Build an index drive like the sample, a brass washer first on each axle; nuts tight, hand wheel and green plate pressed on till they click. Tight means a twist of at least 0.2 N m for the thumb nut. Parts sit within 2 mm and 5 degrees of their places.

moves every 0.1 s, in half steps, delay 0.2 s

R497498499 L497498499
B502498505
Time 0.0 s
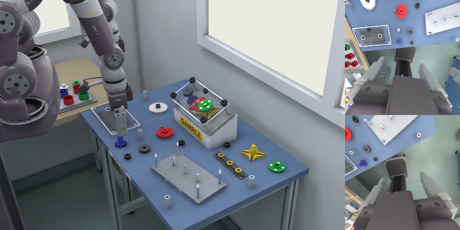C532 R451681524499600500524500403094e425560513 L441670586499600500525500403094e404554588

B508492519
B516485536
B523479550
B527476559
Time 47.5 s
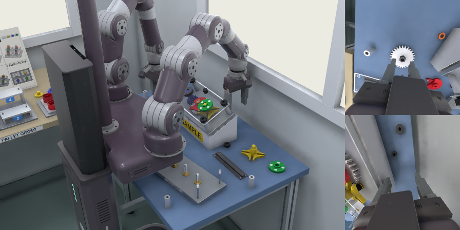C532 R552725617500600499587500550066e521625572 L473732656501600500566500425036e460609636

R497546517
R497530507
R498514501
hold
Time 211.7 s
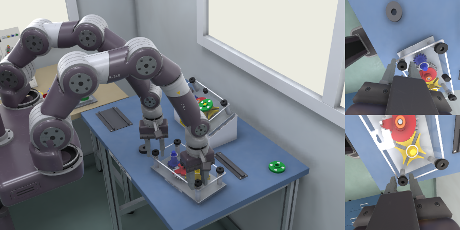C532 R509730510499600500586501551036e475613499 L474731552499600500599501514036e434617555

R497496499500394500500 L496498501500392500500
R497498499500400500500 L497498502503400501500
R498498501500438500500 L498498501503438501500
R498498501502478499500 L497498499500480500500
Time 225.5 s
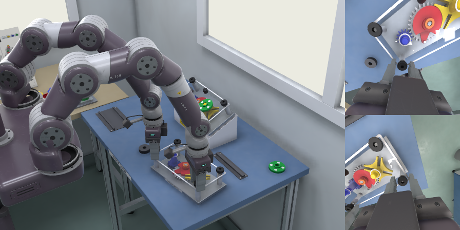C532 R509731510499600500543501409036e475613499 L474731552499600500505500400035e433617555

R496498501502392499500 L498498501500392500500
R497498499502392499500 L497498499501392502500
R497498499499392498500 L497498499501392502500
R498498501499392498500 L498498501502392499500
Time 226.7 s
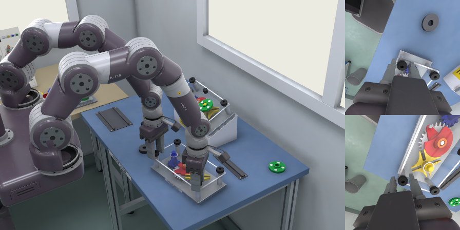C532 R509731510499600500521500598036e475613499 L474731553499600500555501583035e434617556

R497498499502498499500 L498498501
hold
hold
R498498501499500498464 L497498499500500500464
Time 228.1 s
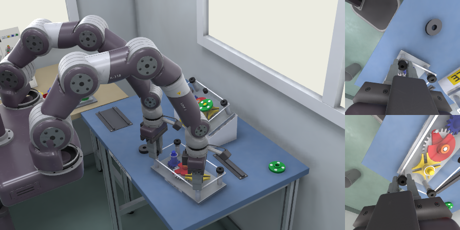C532 R509731510499600500527500596024e475613499 L474731552499600500562501579024e434617555

R498498501500608500500 L498498501499608498500
R498498501500608500500 L498498501497608499500
R498498501500608500500 L498498501497608499500
R498498501501608502500 L498498501499608498500
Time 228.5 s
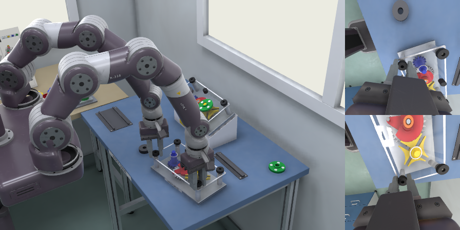C532 R509731510500600500590500544024e475613499 L474731552499600501600501507024e434617555

R498498501501608502500 L498498501499608498500
R498498501500608500500 L498498501499608498500
R498498501500608500500 L498498501499608498500
R498498501501608502500 L498498501497608499500
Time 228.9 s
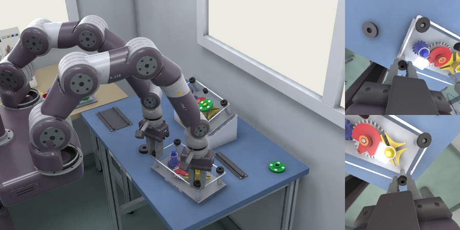C532 R509731510500600500593500464024e475613499 L474731552499600500572501431024e434617555

R498498501501608502500 L498498501497608499500
R498498501501608502500 L500498500497608499500
R498498501501608502500 L500498500497608499500
R498498501501608502500 L500498500497608499500
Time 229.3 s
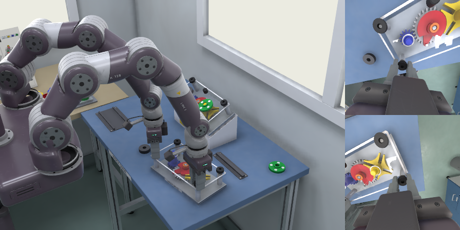C532 R509731510500600500536500407024e475613499 L474731553499600501498501400024e434617555

R498498501500608500500 L498498501497606499500
R498498501500608500500 L498498501497606499500
R498498501500608500500 L498498501497608499500
R498498501500608500500 L498498501498608501500
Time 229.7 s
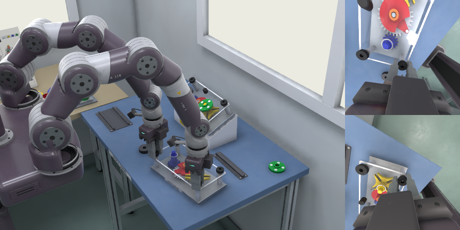C532 R509731510499600500455499411024e475613499 L474731553499600500425500434024e433617555

R497498499500608500500 L498498501498608501500
R497498499500608500500 L498498501498608501500
R497498499500608500500 L498498501500608500500
R497498499500608500500 L498498501500608500500
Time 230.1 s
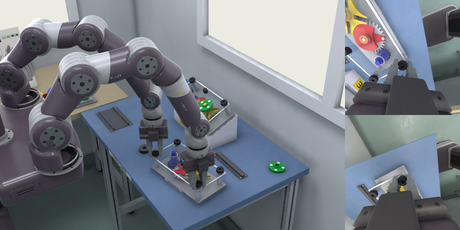C532 R509731510499600500404499473024e476613499 L474731553499600500401499511024e433617555

R497498499500608500500 L498498501499608498500
R497498499500608500500 L498498501499608498500
R497496499500600500500 L498498501499602498500
R497496499500562500500 L498498501499562498500
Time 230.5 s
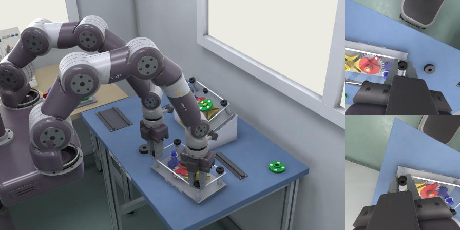C532 R509731510499600500415499553024e476613499 L474731553498600500441499581024e434617555

R497496499500520500512 L498498501497520499511
hold
hold
R498498501500500500500 L497500499500500500500
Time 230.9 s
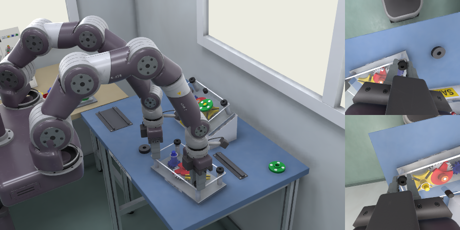C532 R509731510499600500450500587033e475613499 L474731553498600500486499599035e434617555

R498498501500494500500 L497498499500494500500
R498498501500456500500 L497498499500460500500
R498498501500418500500 L497498502502424499500
R496498501500402500500 L497498502502408499500
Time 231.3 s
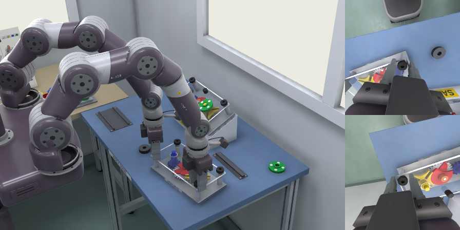C532 R509731510499600500449499586036e476613499 L474731552498600500485500599035e434618555

R496498501500398500500 L497498499500406500500
R498498501500398500500 L497498499500406500500
R498498501500400500500 L498498501501406502500
R497498499502400499500 L498498501501406502500
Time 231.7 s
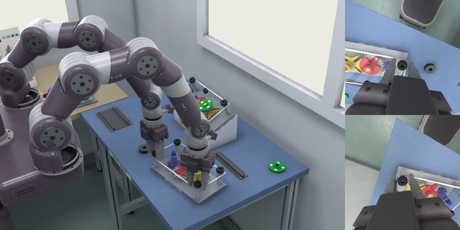C532 R509731510499600500405499532036e476613499 L474731553499600500428499570035e433617555

R497498499502398499500 L497500499500406500500
R498498501500398500500 L497500499500406500500
R498496501500400500500 L496498501500406500500
R498496501500400500500 L498498501500408500500
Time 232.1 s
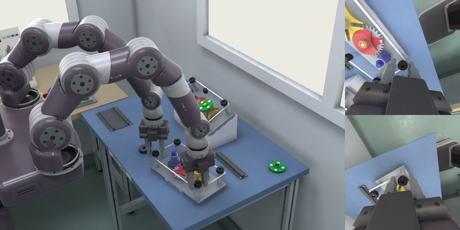C532 R509731510499600500410500457036e475613499 L474731552499600500400499504035e434617555

R497498499500398500500 L498498501501408502500
R497498499500398500500 L498498501501406502500
R498498501500400500500 L497498499500406500500
R497498502500400500500 L497498499500406500500
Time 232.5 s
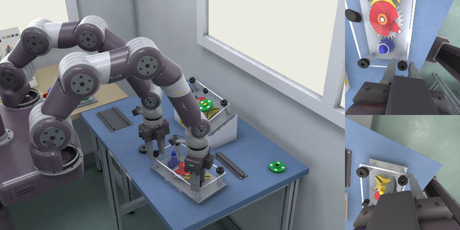C532 R509731510499600500467500406036e476613499 L474731553499600500422499437035e434617555

R496498501500398500500 L497498502500406500500
R497498499500398500500 L497498502500406500500
R498498501502400499500 L497498499501406502500
R498498501502400499500 L497498499501406502500
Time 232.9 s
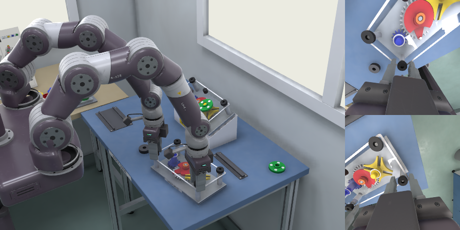C532 R509731510499600500543500410036e476613499 L474731553499600500484499401035e434617556

R497498499499398498500 L498498501502406499500
R497498499499398498500 L498498501502408499500
R498498501500400500500 L497498499500408500500
R498498501500400500500 L497498499500406500500
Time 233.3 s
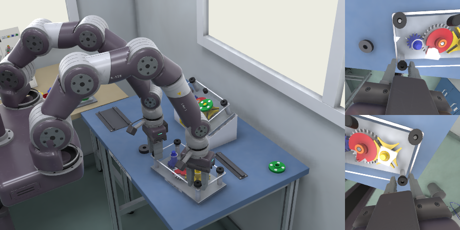C532 R509731510499600500594501466036e475613499 L474731553499600500553501415035e434617555

R497498499500400500500 L498498501500406500500
R496496501500400500500 L498498501500406500500
R498496501502398499500 L497498502500406500500
R498498501502398499500 L496498501500406500500
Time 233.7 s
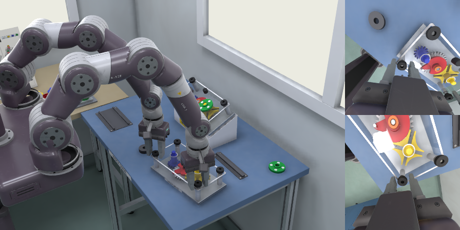C532 R509731510499600500591501541036e476614499 L474731552499600500596501471035e434617555

R497498499500406500500 L497498499502412499500
R497498499500442500500 L498500501502446499500
hold
L497498499
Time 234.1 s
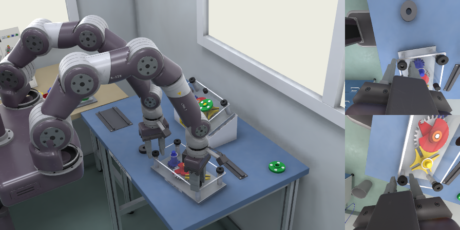C532 R509731510499600500537501593036e476614499 L474731553499600500591501541035e434617555

hold
R497498502499500498464 L498498501500500500464
hold
hold
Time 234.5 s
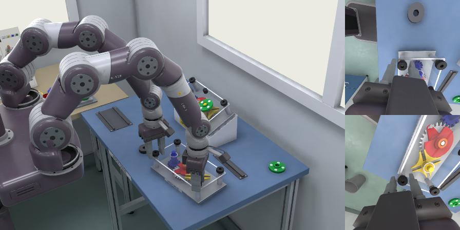C532 R509731510499600500530500595036e476614499 L474731552499600501588501548035e434617555

L498498501
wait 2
R497498499500544500500 L498498501499540498500
R497498499500586500500 L498498501499580498500
R498498501500600500500 L498498501499594498500
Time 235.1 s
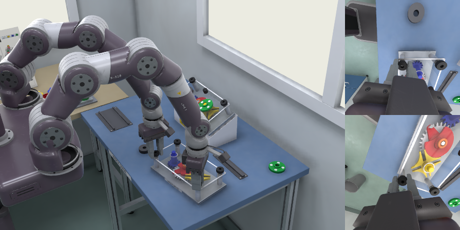C532 R509731510499600500529500596025e475613499 L474731552499600500588501548024e434617555

R498498501500602500500 L498498501499596498500
R498498501500602500500 L498498501499594498500
R498498501500600500500 L498498501499594498500
R498498501500600500500 L498498501499594498500
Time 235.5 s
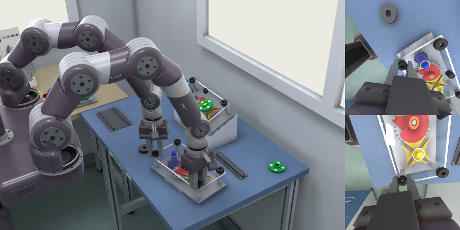C532 R509731510499600500585501552025e475613499 L474731552499600500599501483024e434617555

R498498501500602500500 L498498501497594499500
R498498501500602500500 L498498501497594499500
R498498501500600500500 L498498501499594498500
R498498501500600500500 L498498501499594498500
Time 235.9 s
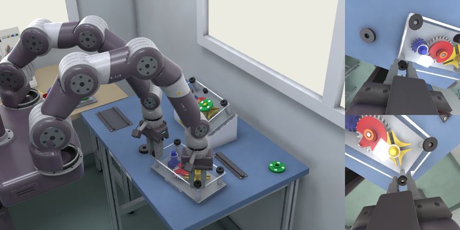C532 R509731510499600500597501477025e475613499 L474731552499600500562501422024e434617555

R498498501500602500500 L498498501497594499500
R498498501500602500500 L498498501497594499500
R498498501500600500500 L498498501497592499500
R498498501500600500500 L498498501497594499500
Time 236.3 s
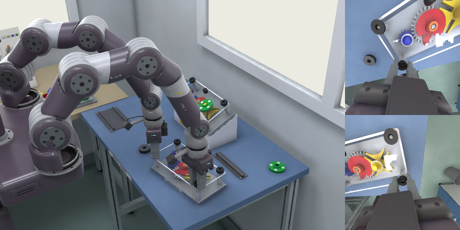C532 R509731510500600500553500416025e475613499 L474731553499600500495500400024e434617555

R498498501500602500500 L498498501497594499500
R498498501501602502500 L498498501497594499500
R498498501501600502500 L498498501497594499500
R498498501500600500500 L498498501497594499500
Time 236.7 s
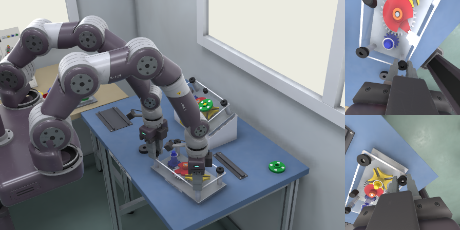C532 R509731510500600500479500402025e475613500 L474732553499600501430500428024e434617555

R497498499500602500500 L498498501498594501500
R497498499500602500500 L498498501498592501500
R497496499500602500500 L498498501498592501500
R497496499500600500500 L498498501500594500500
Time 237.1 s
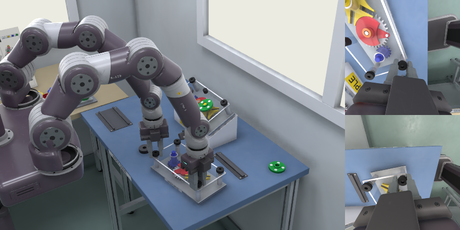C532 R509731510499600500416500445025e476614499 L474732553499600500400499493024e434618555

R497496499500600500500 L498498501500596500500
R497496499498602501500 L498498501500596500500
R497496499498604501500 L498498501499594498500
R498496501500604500500 L497498499499596498500
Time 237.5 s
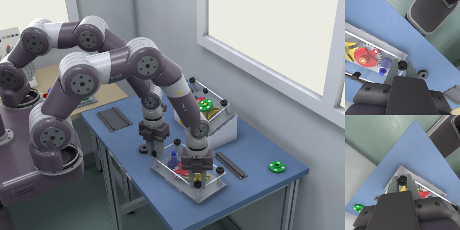C532 R509731510500600500402500519025e476613499 L474732553499600500420499560024e434618555

R498496501502596499500 L497498499500590500500
R498498501500562500500 L497498499500558500500
hold
hold
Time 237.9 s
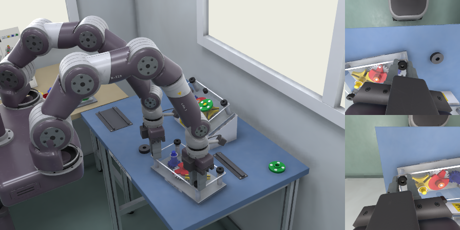C532 R509731510499600500441499581025e476613499 L474732553499600501476499597025e434618555

hold
R498498501500502500511 L498498501500502500511
hold
hold
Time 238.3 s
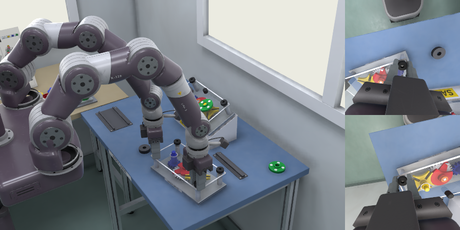C532 R509731510499600500449499586025e476614499 L474732553499600501485499599024e434618555

hold
R497490499 L496490501
R497476499 L496476501
R498470501499494498500 L497466502500494500500
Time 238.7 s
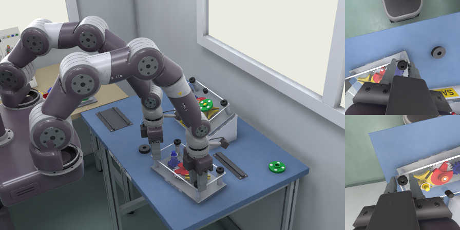C532 R509731510498600500450499586036e476614499 L474731553499600501486499599035e434618555

R503472501499482498500 L494464506500478500500
R510478501500460500500 L492470513498456501503
R518484502500438500500 L490482521498434501500
R524488504500424500500 L489492524500420500500
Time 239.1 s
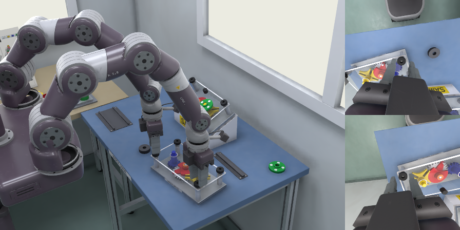C532 R510725510500600500441500581036e474610499 L474725553499600500474499597037e431613556

R527488504500416500500e504506499 L488498525500414500500e503490515
R524492504500414500500e506512498 L486502526500412500505
R525494502500414500500 L487506528500412500500
R525496502499412498503 L486508526500412500500
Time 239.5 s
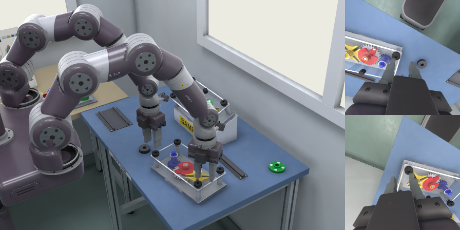C532 R516723511499600500406499533036e475610498 L472723559499600499423500564043e430610559

R525494502499412498500 L487508528500410500500
R525496502500414500500 L487510528501410502505
R527496504502414499500 L486510526501412502500
R525496502500412500500 L486510526500412500500
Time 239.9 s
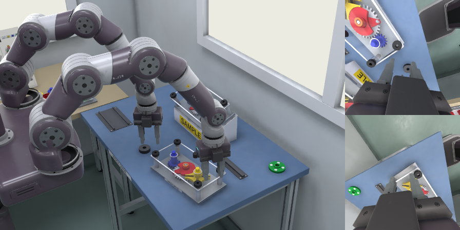C532 R522722511500600499405499467039e477613499 L469725565500600499400500500048e430610563

R525496502499412498500 L486510526500412500500
R524496504499414498500 L487510528500412500505
R525496502500414500500 L487510528500410500500
R525498502500414500500 L489512527500410500500
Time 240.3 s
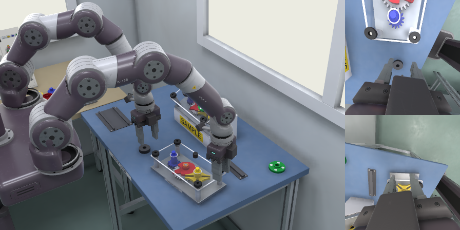C532 R528722512500600499447500416039e480616498 L467728570500600499423500437053e430611566

R525500502500414500500 L488514525501412502500
R525502502500412500500 L486516526501412502504
R525506502500412500500 L486520526500412500500
R524510504501420497500 L486524526500416500500
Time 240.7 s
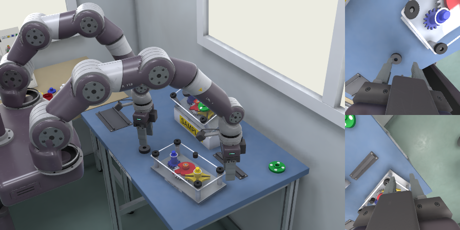C532 R535722512499600500510500401039e482620498 L464731576500600500481500402057e430612570

R521516503501428497500 L489528524500424500500
R514520503499446498503 L492530517500442500503
R508522502499468498500 L493528512500464500500
R503516501500484500500 L493520504500484500500
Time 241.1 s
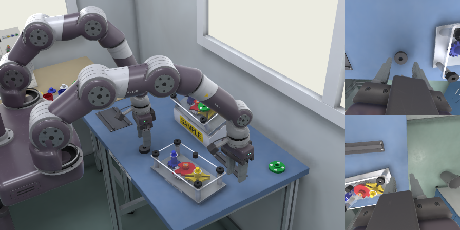C532 R540726513500600500564500423039e486626498 L462737581500600500540500409060e431616574

R497506499
L497500499
hold
hold
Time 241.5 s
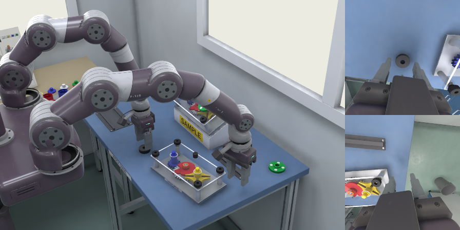C532 R541729513499600500572500430042e487630499 L461741582500600500551500414060e433620575

L498498501
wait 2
L497506499
L497514499499498498500
L497520499
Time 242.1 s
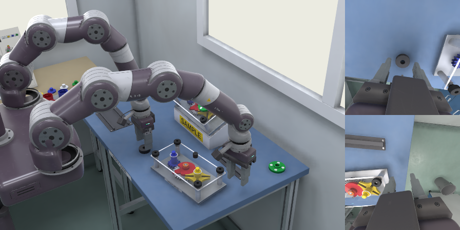C532 R541729513500600500572500430042e487630499 L462741582500600500550500414060e433620575

L497524499
L497522499502500499500
L497514499
L497506499
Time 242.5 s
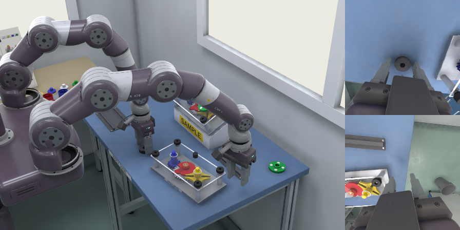C532 R541729513500600500572500430042e487630499 L461746582500600500551500414060e434624576

hold
hold
L498498501500500500460
L498498501500500500460
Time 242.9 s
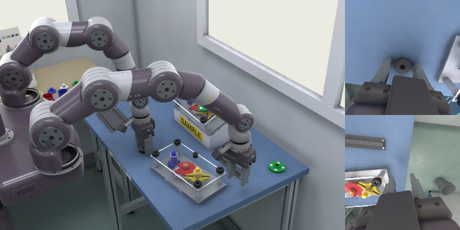C532 R541729513500600500572500430042e487630499 L461748582500600500551500414060e435626575

L497498499500500500460
L497498499500500500490
L498498501500500500490
L498498501499500498490
hold
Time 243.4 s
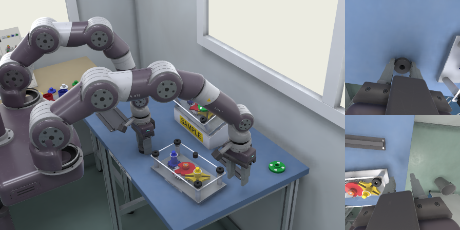C532 R541729513500600500572500430042e487630499 L461748582500600500551500414042e435626575

L497498499500500500500
hold
hold
hold
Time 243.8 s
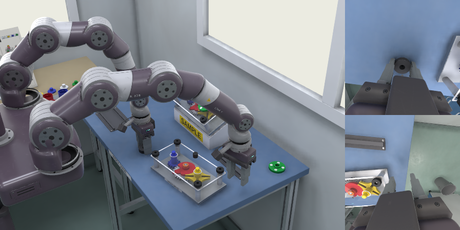C532 R541729513500600500572500430042e487630499 L461748582500600500551500414042e435625575

R484492498 L497488499
R471486495 L498474497
R447474489 L495452484500498500500
R425466484 L492434469500496500500
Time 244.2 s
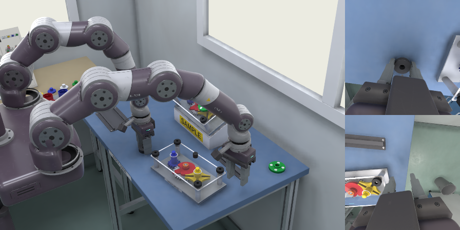C532 R540729513500600500572500430042e486629499 L461747582500600500551500414042e434625575

R420462483 L490420456500494500500
R425466484500500500500 L490410449498492501500
R443476490 L490408444498490501500
R465484494 L490408444498490501500
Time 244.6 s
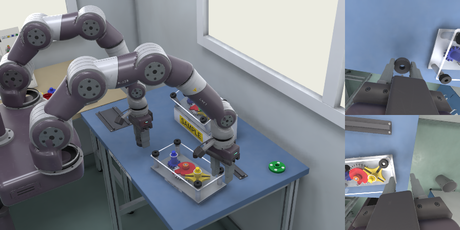C532 R526722510501600500572500430042e479615497 L461734576501600501554500416042e430613570

R483492497 L490408444499490503500
L492410443499492503500
L491416446498492501500
L490424452497492502500
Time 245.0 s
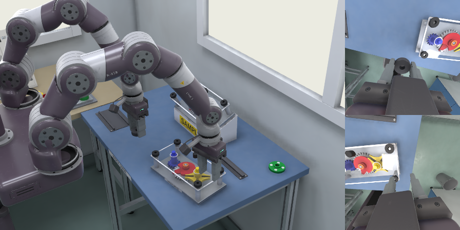C532 R518719508501600500572500430042e474608496 L459713563501600501560500420042e420597562

L491444465
L494466480498498501500
L497484492
L499494498500498500500
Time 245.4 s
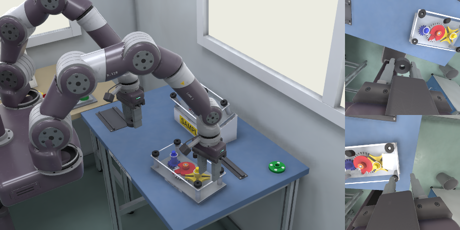C532 R518719508500600500572500430042e474608496 L458697553500600500564500423042e410588557

hold
hold
B501500500
B508500500
